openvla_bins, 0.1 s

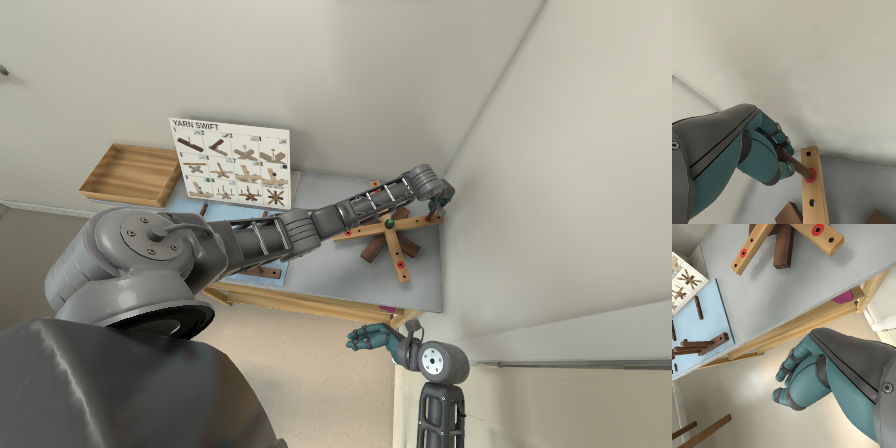R 41 289 647, -94 26 24, 22 -11 97, 10, tips 15 34 125, 21 59 125, 4 59 125, -12 60 122. L 323 -57 857, 2 45 89, -84 49 -23, 5, tips 15 -37 124, 24 -59 125, 6 -55 125, -10 -43 56. Base. Head 61 62. Camera 878, 0 -47 -88

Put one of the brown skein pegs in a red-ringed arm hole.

128 128 128 128 128 128 27 128 128 128 128 128 128 128 128 128 128 128 128 128 128 128 128 128 128 11 128 132 129 129 125 129 128 126 129 128 128 128 128 128 128 128 128
